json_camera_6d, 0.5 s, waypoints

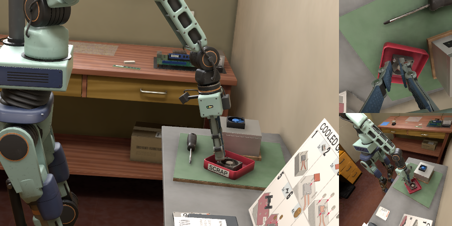R 145 111 1634, 18 94 29, 17 -32 93, 19. Base. Camera 708, 8 -94 -34
{"arm": {"position": [0.145, 0.111, 1.634], "rotation": [-0.970, 0.113, 0.217, 0.171, -0.321, 0.931], "gripper": 0.019}, "base": [0.000, 0.000, 0.000]}

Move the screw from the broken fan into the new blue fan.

{"arm": {"position": [0.145, 0.120, 1.636], "rotation": [-0.970, 0.114, 0.217, 0.170, -0.321, 0.932], "gripper": 0.019}, "base": [0.000, 0.000, 0.000]}
